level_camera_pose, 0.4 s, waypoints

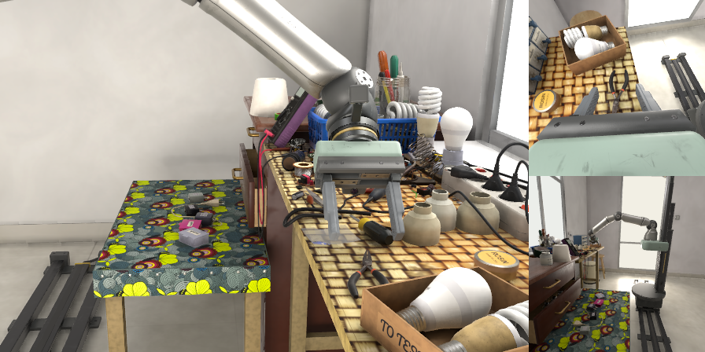R 129 251 642, 2 64 -77, -100 0 -3, 68. Base. Camera 1005, 0 28 96, 100 -1 0
R532563410502564423400500497068 B500500500

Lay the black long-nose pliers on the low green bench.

R531570398
